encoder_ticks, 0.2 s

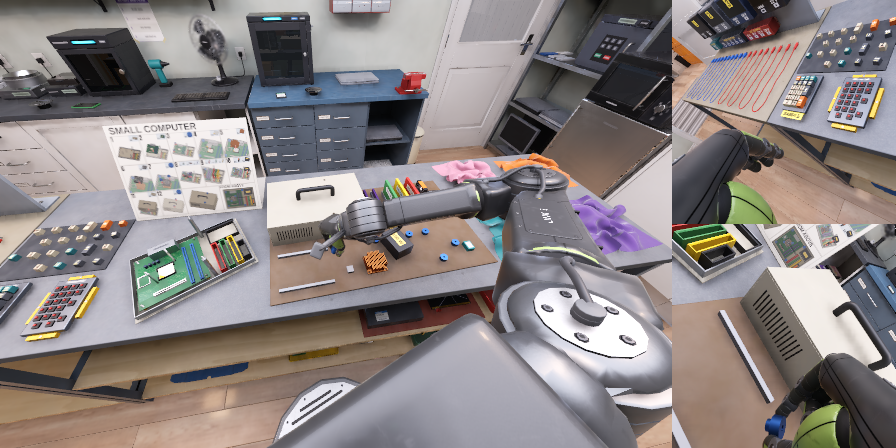R joints 70 61 -88 132 -141 74 -114, 408 -202 74, -2 -9 -100, 98 17 -4, 8, tips 16 30 125, 15 62 126, 6 44 67, -10 42 59, -21 40 53. L joints -11 67 40 129 55 -104 48, 349 470 219, 0 0 -100, -82 -57 0, 96, tips 15 12 123, 21 -106 124, 4 -106 125, -13 -107 122, -28 -104 102. Torso joints 462. Base. Head -28 48. Camera 91 -36 570, 59 -32 -74, -47 -88 0
2848,2745,1049,3550,446,2886,751,8,16,30,125,15,62,126,6,44,67,-10,42,59,-21,40,53,1924,2806,2504,3513,2671,866,2591,96,15,12,123,21,-106,124,4,-106,125,-13,-107,122,-28,-104,102,462,0,0,2048,1729,2593

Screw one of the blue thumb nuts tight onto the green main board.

2862,2688,1025,3547,399,3000,749,0,15,37,123,16,56,124,6,44,67,-11,42,59,-21,40,53,1924,2806,2504,3513,2671,866,2591,96,15,12,123,21,-106,124,4,-106,125,-13,-107,122,-28,-104,102,462,0,0,2048,1729,2593
